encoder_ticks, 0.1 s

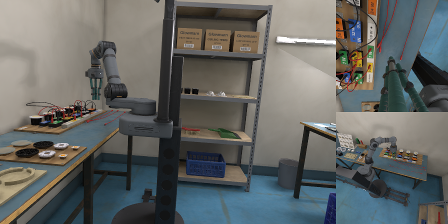R joints -3 57 27 76 -29 95 -45, 442 -301 935, -3 3 -100, -60 -80 -1, 24. Torso joints 631. Base. Camera -139 1271 1124, 5 -99 -16, -100 -6 6
2010,2698,2354,2915,1720,3129,1532,24,631,0,0,2048

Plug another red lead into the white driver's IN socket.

2042,2643,2382,2873,1619,3246,1629,24,631,0,0,2048
